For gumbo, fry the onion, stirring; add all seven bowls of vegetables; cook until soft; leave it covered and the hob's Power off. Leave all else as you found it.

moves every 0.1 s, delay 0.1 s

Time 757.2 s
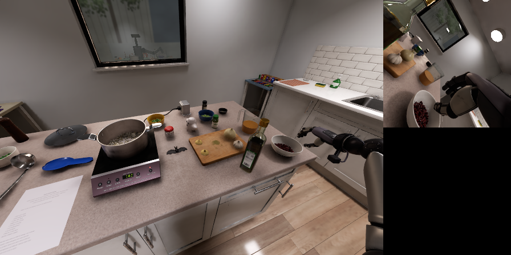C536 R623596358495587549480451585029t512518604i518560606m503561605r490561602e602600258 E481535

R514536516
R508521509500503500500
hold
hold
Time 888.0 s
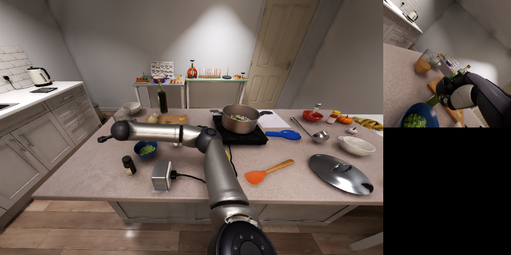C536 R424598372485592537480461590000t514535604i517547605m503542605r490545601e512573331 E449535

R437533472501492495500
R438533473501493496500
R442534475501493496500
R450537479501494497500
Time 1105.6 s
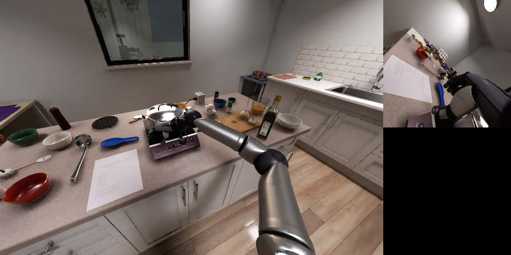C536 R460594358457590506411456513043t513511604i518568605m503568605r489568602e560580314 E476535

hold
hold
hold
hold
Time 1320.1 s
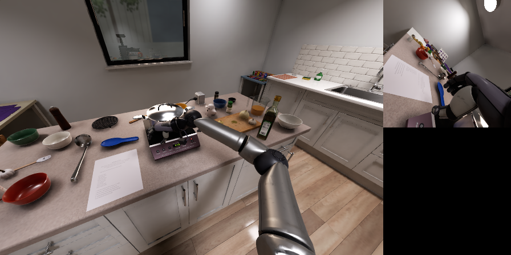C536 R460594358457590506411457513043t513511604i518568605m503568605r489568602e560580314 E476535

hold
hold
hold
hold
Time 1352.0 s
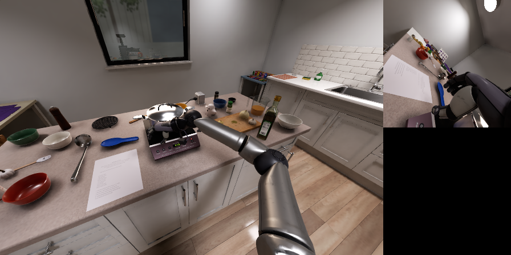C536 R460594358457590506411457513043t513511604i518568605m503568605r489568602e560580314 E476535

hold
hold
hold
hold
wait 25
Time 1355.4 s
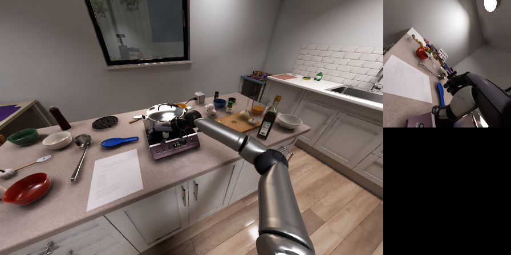C536 R460594358457590506411457513043t513511604i518568605m503568605r489568602e560580314 E476535

hold
hold
hold
hold
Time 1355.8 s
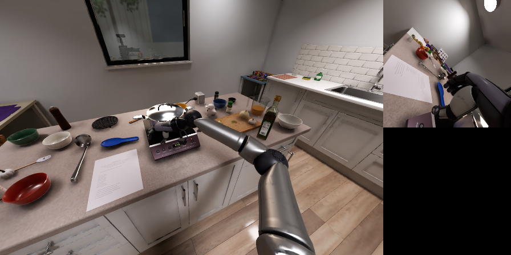C536 R460594358457590506411457513043t513511604i518568605m503568605r489568602e560580314 E476535

hold
hold
hold
hold
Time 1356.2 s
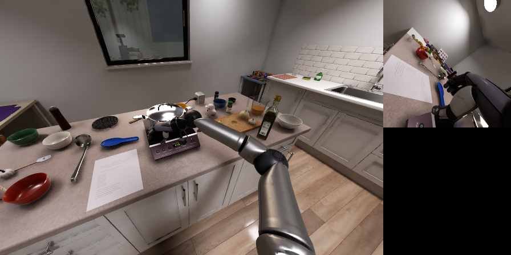C536 R460594358457590506411456513043t513511604i518568605m503568605r489568602e560580314 E476535

hold
hold
hold
hold
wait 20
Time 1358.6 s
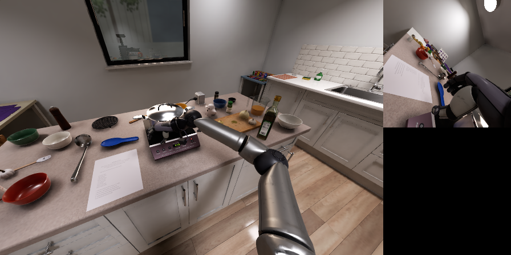C536 R460594358457590506411457513043t513511604i518568605m503568605r489568602e560580314 E476535

hold
hold
hold
hold
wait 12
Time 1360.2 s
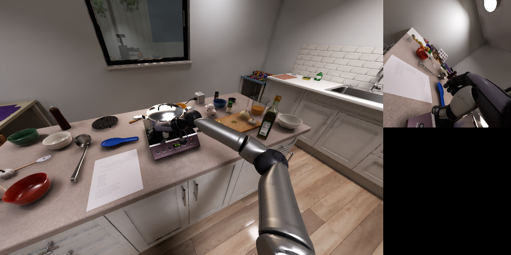C536 R460594358457590506411457513043t513511604i518568605m503568605r489568602e560580314 E476535

hold
hold
hold
hold
hold
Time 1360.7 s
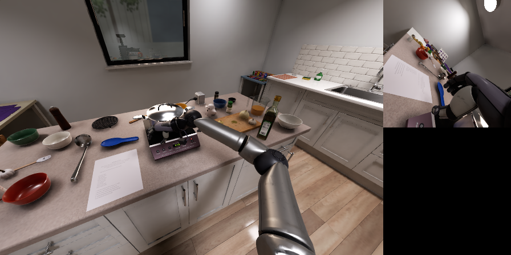C536 R460594358457590506411456513043t513511604i518568605m503568605r489568602e560580314 E476535

hold
hold
hold
hold
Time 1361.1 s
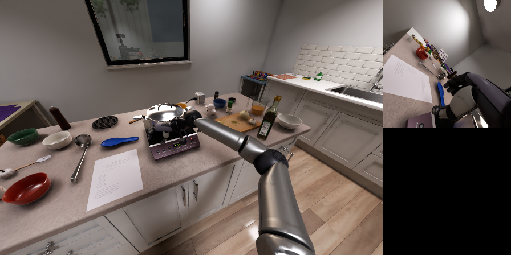C536 R460594358457590506411456513043t513511604i518568605m503568605r489568602e560580314 E476535

hold
hold
hold
hold
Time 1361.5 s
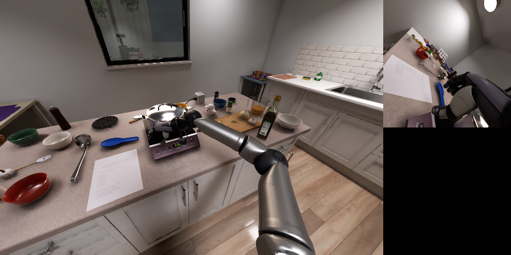C536 R460594358457590506411457513043t513511604i518568605m503568605r489568602e560580314 E476535

hold
hold
hold
hold
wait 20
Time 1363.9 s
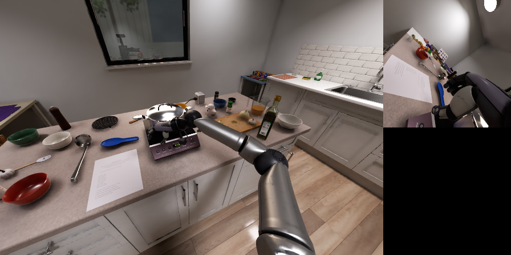C536 R460594358457590506411456513043t513511604i518568605m503568605r489568602e560580314 E476535

hold
hold
hold
hold
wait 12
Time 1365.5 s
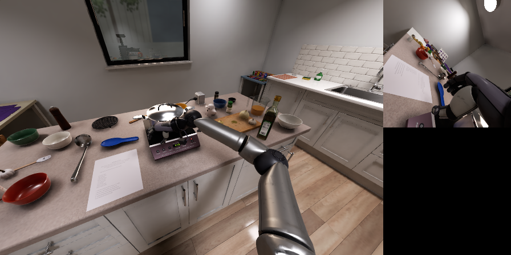C536 R460594358457590506411456513043t513511604i518568605m503568605r489568602e560580314 E476535

hold
hold
hold
hold
hold
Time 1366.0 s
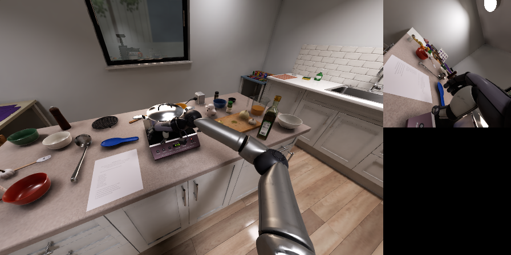C536 R460594358457590506411456513043t513511604i518568605m503568605r489568602e560580314 E476535

hold
hold
hold
hold
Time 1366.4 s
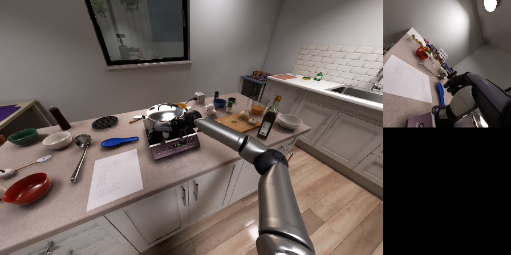C536 R460594358457590506411456513043t513511604i518568605m503568605r489568602e560580314 E476535

hold
hold
hold
hold
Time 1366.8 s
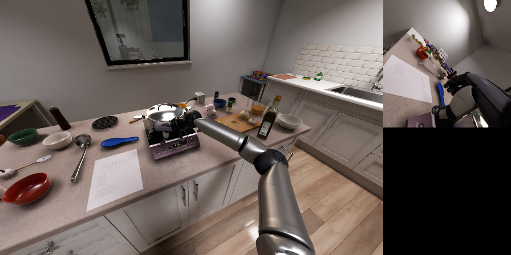C536 R460594358457590506411457513043t513511604i518568605m503568605r489568602e560580314 E476535

hold
hold
hold
hold
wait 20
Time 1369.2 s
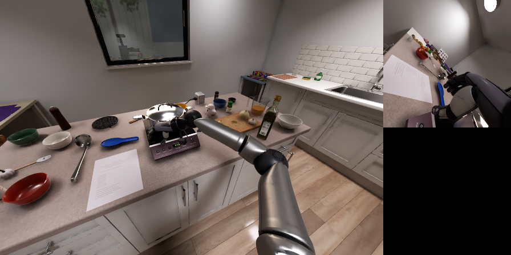C536 R460594358457590506411457513043t513511604i518568605m503568605r489568602e560580314 E476535

hold
hold
hold
hold
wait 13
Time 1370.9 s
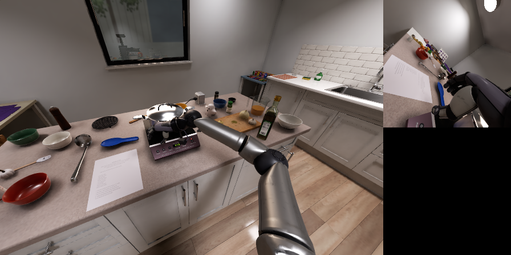C536 R460594358457590506411456513043t513511604i518568605m503568605r489568602e560580314 E476535

hold
hold
hold
hold
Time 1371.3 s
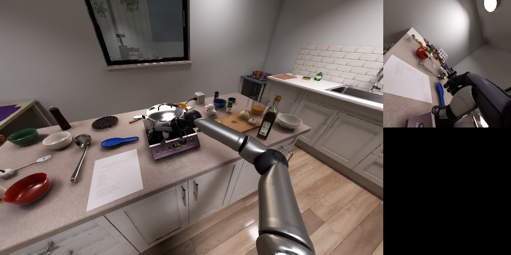C536 R460594358457590506411456513043t513511604i518568605m503568605r489568602e560580314 E476535

hold
hold
hold
hold
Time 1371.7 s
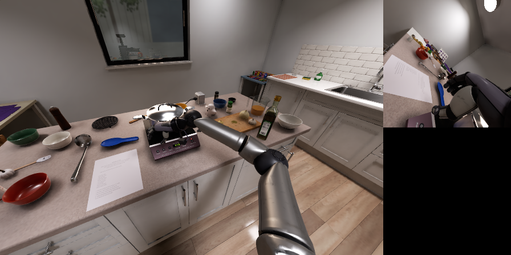C536 R460594358457590506411456513043t513511604i518568605m503568605r489568602e560580314 E476535

hold
hold
hold
hold
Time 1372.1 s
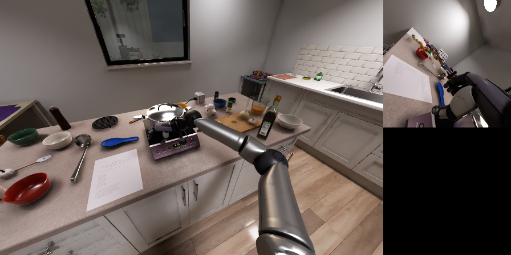C536 R460594358457590506411457513043t513511604i518568605m503568605r489568602e560580314 E476535

hold
hold
hold
hold
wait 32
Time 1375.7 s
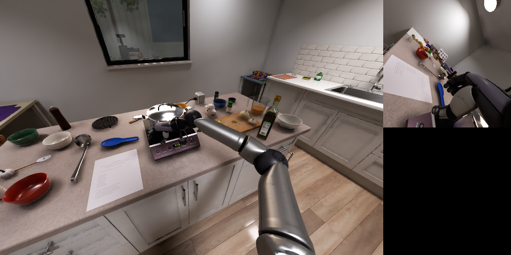C536 R460594358457590506411456513043t513511604i518568605m503568605r489568602e560580314 E476535

hold
hold
hold
hold
hold
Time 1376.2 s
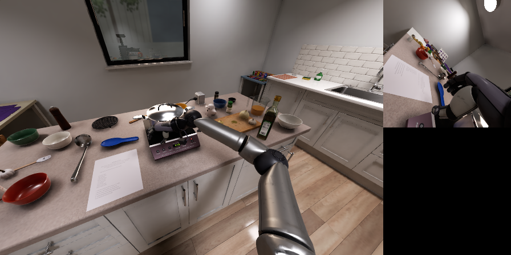C536 R460594358457590506411457513043t513511604i518568605m503568605r489568602e560580314 E476535

hold
hold
hold
hold
